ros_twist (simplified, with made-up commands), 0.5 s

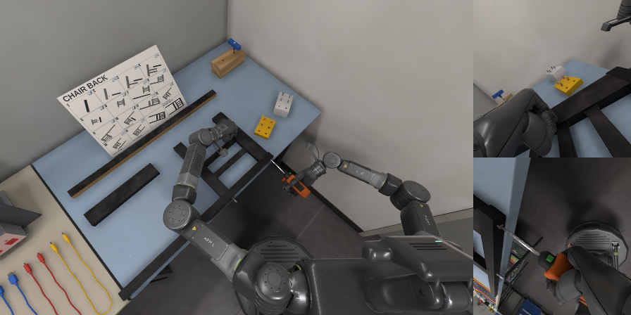R 397 71 6, -59 80 -1, 10 6 -99, 0, tips 16 40 120, 22 56 122, 5 45 120, -13 54 122, -28 63 109. L 640 298 33, 22 -31 -92, -67 64 -37, 0, tips 21 -44 80, 17 -51 125, 6 -43 75, -10 -40 66, -23 -39 60. Base. Camera 106 354 930, 42 -7 -90, -1 -100 7

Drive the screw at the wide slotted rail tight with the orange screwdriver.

right_twist: {linear: {x: 0.000, y: -0.001, z: 0.001}, angular: {x: 0.00, y: 0.00, z: 0.00}}
right_gripper: {position: 0.000}
right_thumb: {thumb_x: 0.000, thumb_y: 0.000, thumb_z: 0.000}
right_index: {index_x: 0.000, index_y: 0.000, index_z: 0.000}
right_middle: {middle_x: 0.000, middle_y: 0.000, middle_z: 0.000}
right_ring: {ring_x: 0.000, ring_y: 0.000, ring_z: 0.000}
right_little: {little_x: 0.000, little_y: 0.000, little_z: 0.000}
left_twist: {linear: {x: 0.000, y: 0.000, z: 0.000}, angular: {x: 0.00, y: 0.00, z: 0.00}}
left_gripper: {position: 0.000}
left_thumb: {thumb_x: 0.000, thumb_y: 0.000, thumb_z: 0.000}
left_index: {index_x: 0.002, index_y: 0.000, index_z: 0.000}
left_middle: {middle_x: 0.000, middle_y: 0.000, middle_z: 0.000}
left_ring: {ring_x: 0.000, ring_y: 0.000, ring_z: 0.000}
left_little: {little_x: 0.000, little_y: 0.000, little_z: 0.000}
cmd_vel: {linear: {x: 0.000, y: 0.000}, angular: {z: 0.000}}
